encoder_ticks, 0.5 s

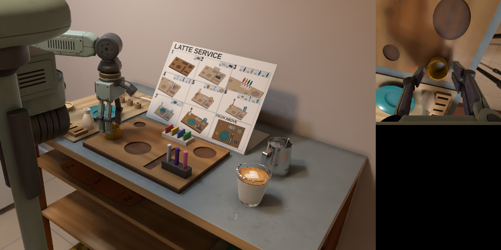R joints -87 106 73 140 67 88 21, 511 67 64, 0 0 -100, -97 -26 0, 62. Torso joints 578. Base. Camera -167 -689 546, 74 51 -43, 59 -81 6
1055,3257,2878,3636,2805,3054,2283,62,578,0,0,2048

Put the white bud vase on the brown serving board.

992,3309,2812,3529,2726,3104,2195,56,577,0,0,2048
